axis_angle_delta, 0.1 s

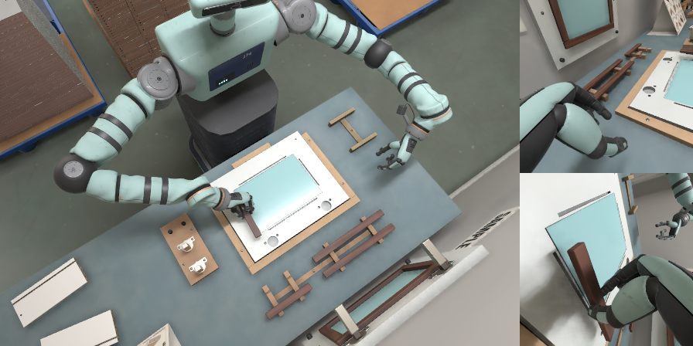R 474 -197 54, 50 -4 -87, 7 100 -1, 8, tips 13 25 104, 14 53 105, 5 38 53. L 571 232 110, -33 -48 -81, -83 56 0, 18, tips 13 -18 104, 13 -61 105, 5 -37 62. Base. Camera 681 -288 1027, -29 19 -94, 55 83 0

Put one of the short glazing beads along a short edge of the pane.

right position: -1.3 0.2 -0.6; rotation: 0.00 0.02 1.00 3.0; gripper: 0.0; thumb: 0.1 1.2 -0.3; index: 0.1 -1.2 -0.4; middle: 0.0 0.0 0.0
left position: 0.0 0.0 0.0; gripper: 1.9; thumb: 0.0 0.0 0.0; index: 0.0 0.0 0.0; middle: 0.0 0.0 0.0
base: 0.0 0.0 0.0
